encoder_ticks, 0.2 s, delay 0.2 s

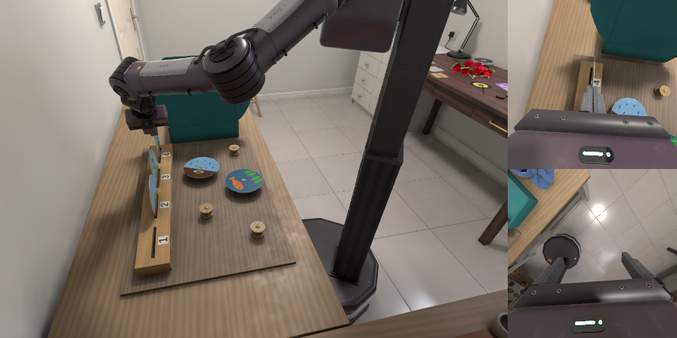R joints -4 118 -4 106 -73 24 110, 390 -475 399, 0 0 -100, 0 -100 0, 110. L joints 38 51 -45 70 -56 2 -144, 583 295 166, 35 -47 -81, -79 -61 2, 0. Torso joints 909. Base. Camera -32 921 637, 31 -73 -60, -92 -39 0
1997,3391,1999,3260,1222,2323,3303,110,2475,2631,1534,2839,1407,2066,407,0,909,0,0,2048

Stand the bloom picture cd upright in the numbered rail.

2000,3391,1997,3261,1221,2323,3303,110,2501,2595,1509,2773,1416,2080,350,0,909,0,0,2048
